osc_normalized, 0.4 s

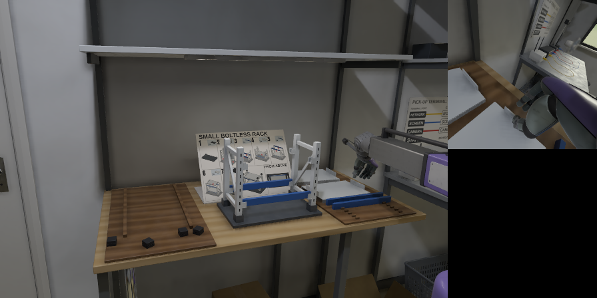R 928 -94 81, 30 16 -94, 46 -89 0, 18, tips 15 31 122, 21 64 123, 4 64 123, -12 65 119, -28 67 108. Base. Camera -348 678 544, 96 -12 -25, -12 -99 1

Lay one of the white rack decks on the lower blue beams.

[0.003, -0.003, -0.172, 0.000, 0.000, 0.000, 0.61, 0.000, 0.000, 0.000, 0.000, 0.000, 0.000, 0.000, 0.000, 0.000, 0.000, 0.000, 0.000, 0.000, 0.000, 0.000, 0.000, 0.000, 0.000]
